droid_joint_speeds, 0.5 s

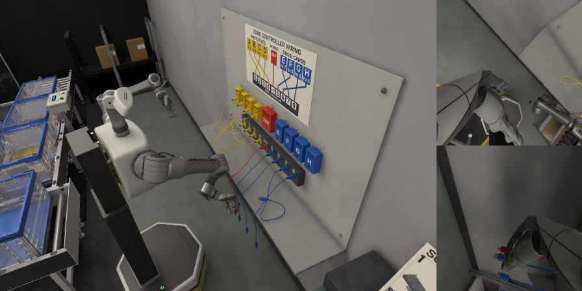R joints 64 5 -128 63 -137 90 -88, 492 -200 495, -7 -81 -59, 100 -8 0, 0, tips 18 39 122, 19 61 123, 7 47 69, -11 45 62. L joints 11 86 -5 92 -61 89 -109, 463 408 990, -24 -89 -38, -37 -28 89, 104, tips 9 10 133, 25 -112 135, 6 -113 135, -11 -113 131. Torso joints 631. Base. Camera -129 -1095 1856, 42 68 -60, 81 -58 -10

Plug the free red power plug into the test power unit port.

[0.23, 0.20, 0.17, 0.76, 0.15, 0.39, 0.57, 1.00, 0.000, 0.000, 0.000, 0.000, 0.000, 0.000, 0.000, 0.002, -0.002, 0.000, 0.000, 0.000, 0.01, 0.00, 0.00, 0.00, 0.00, 0.00, 0.00, 0.00, 0.000, 0.000, 0.000, 0.000, 0.000, 0.000, 0.000, 0.000, 0.000, 0.000, 0.000, 0.000, -0.002, 0.000, 0.000, 0.000]
